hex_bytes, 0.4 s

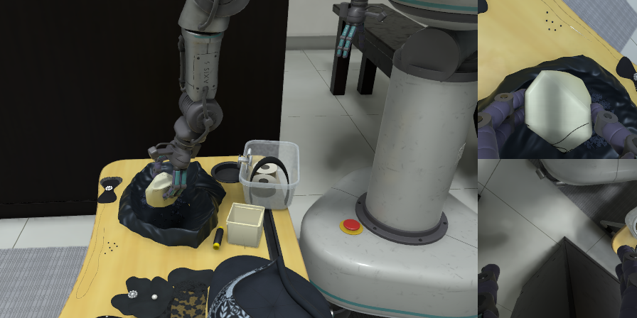R 270 296 1002, 0 100 0, -65 0 -76, 83, tips 0 -50 96, 8 49 97, -8 49 97. L -137 457 664, -44 90 0, -57 -28 77, 42, tips 0 28 96, 8 -25 97, -8 -25 97. Camera 838, 1 52 86, 100 -1 0

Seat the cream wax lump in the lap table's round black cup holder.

8008008008008008000008008008008008008008008008006528F87A16BE71DB22ACD800800800800800800800800800
